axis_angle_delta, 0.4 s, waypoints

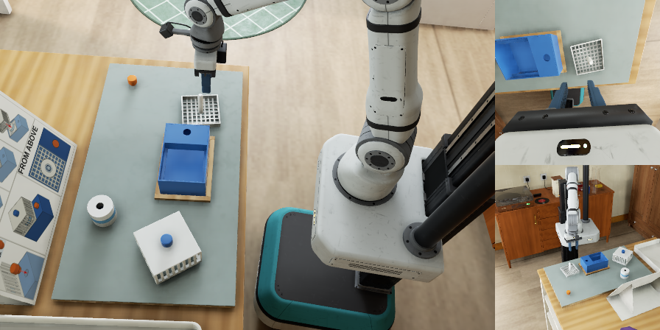R 488 -115 997, 0 0 -100, 13 -99 0, 38. Base. Camera 339 610 1816, 2 -53 -85, -99 -15 7

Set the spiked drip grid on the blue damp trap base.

position: 2.7 -3.7 -8.4; rotation: -0.01 -0.05 1.00 2.8
base: 0.0 0.0 0.0
